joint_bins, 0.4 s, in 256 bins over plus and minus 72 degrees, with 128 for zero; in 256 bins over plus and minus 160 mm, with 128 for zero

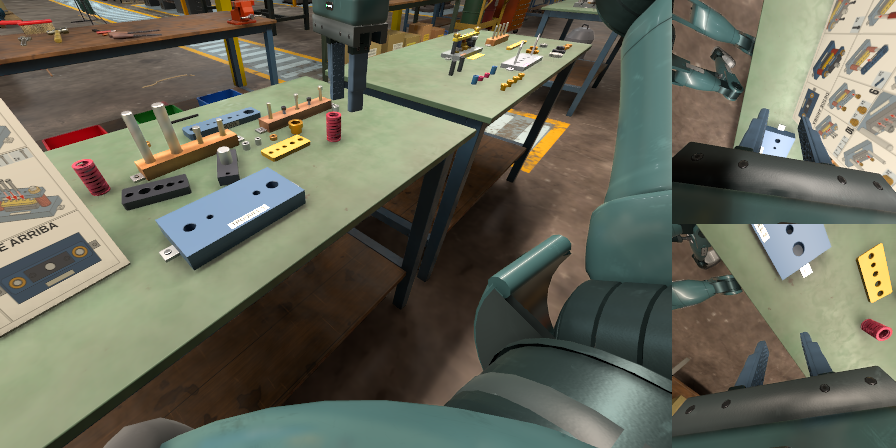R joints 135 47 -116 88 -61 101 -49, 459 -285 184, 0 -1 -100, 100 -8 0, 44. L joints 136 35 -102 94 128 -103 -11, 400 151 231, 0 0 -100, 94 35 0, 40. Torso joints 249. Base. Head -32 43. Camera 100 -44 332, 62 -39 -68, -53 -85 0

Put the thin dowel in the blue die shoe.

128 128 128 128 128 128 128 102 128 128 128 128 128 128 128 94 128 141 87 153 128 128
